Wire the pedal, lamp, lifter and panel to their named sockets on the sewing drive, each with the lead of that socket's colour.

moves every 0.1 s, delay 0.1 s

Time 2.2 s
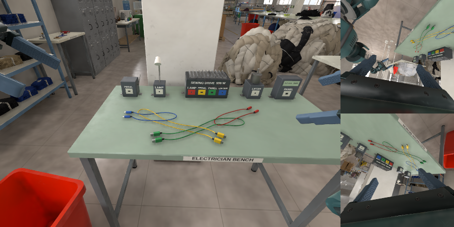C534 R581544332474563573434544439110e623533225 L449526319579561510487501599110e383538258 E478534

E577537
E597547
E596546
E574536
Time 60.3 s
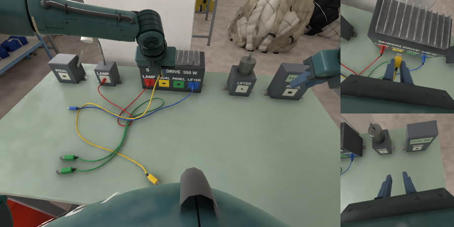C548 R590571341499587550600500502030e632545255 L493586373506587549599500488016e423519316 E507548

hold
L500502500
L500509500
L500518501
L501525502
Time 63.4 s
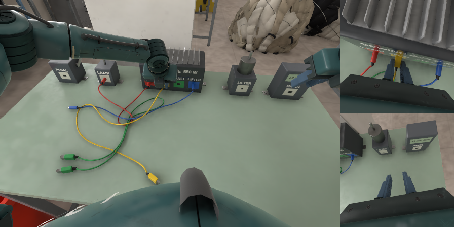C547 R590570341499586550600500502030e632545256 L495606383505588547599500489016e432531321 E507548

hold
L500500509
L500500504504500499500
L500500501
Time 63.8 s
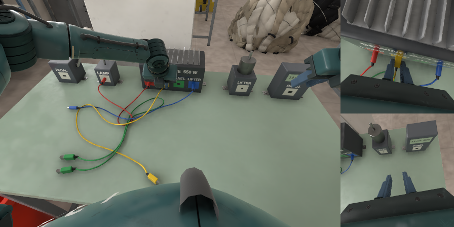C548 R589570341499587550600500502030e632544255 L494606382505588548599500489016e431531320 E507548

L500500499
L500500498
L500500498500500500500
hold
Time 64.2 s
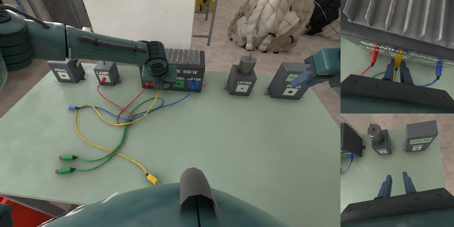C548 R589570341499587550600500502030e632544255 L494606382506587550599500489016e430531320 E507548

hold
L500500500500500500500
hold
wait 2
L500500499500500500514
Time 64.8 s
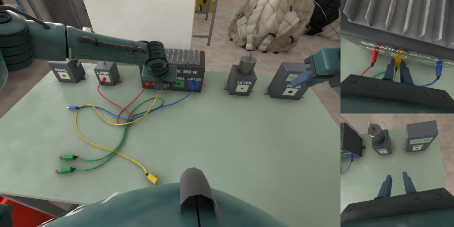C548 R589570341499587550600500502030e632544255 L494606382506587550599500489016e430531320 E507548

hold
hold
hold
L499495498
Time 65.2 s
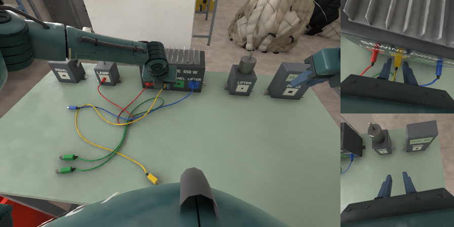C548 R589570341499587550600500502030e632544255 L494606382506587550599500489030e430531320 E507548

L496483493499499500500
L488473488499496500500
L473471482497488500500
R500500500 L459476480495480500500e473480488
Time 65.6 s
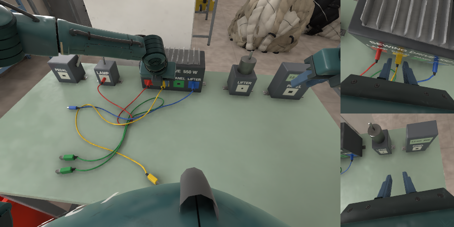C548 R589570341499587550600500502030e632544255 L491599378504587549600500493030e423525318 E507548

L450484481494474500500e474485488
L446492483493471499500e473490487
L443497485493470498500
L443500487493470497500
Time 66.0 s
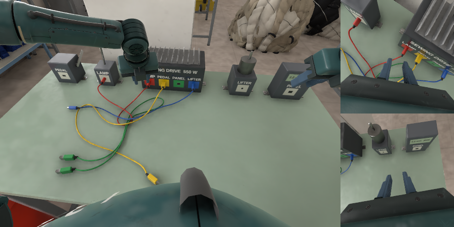C548 R590570341499587550600500502030e632544255 L470592371488591540595499530030e412521312 E507548

L444502489493470497500
L445504490494470497500e475501485
L445506491495470496500
L445507491495471495500
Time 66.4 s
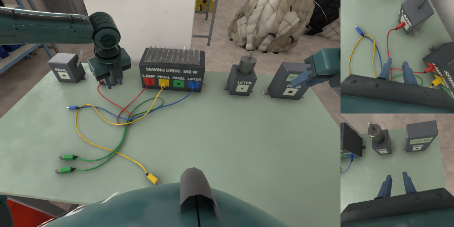C548 R590570341499587550600500502030e632544255 L446593366478595524573499568030e400522305 E507548

L445510492495471495500
L447511493496471495500
L448513494497471494500e481508484
L451515495498472494500
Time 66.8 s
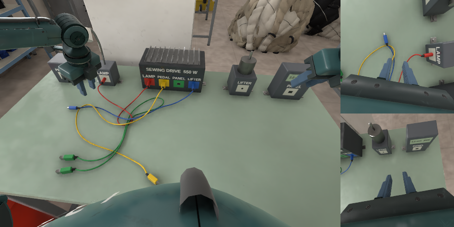C548 R590570341499587550600500502030e632544255 L423597363479597509538500592030e390527298 E507548

L457516497499476495500
L466517498499482496500
L477517499500491498500
L487514500500497500500
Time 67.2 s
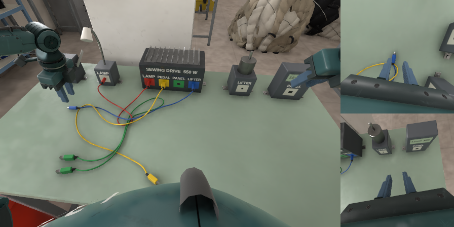C548 R590570341499587550600500502030e632544255 L407604361485599501507500600030e386531294 E507548

L495507500
hold
hold
hold
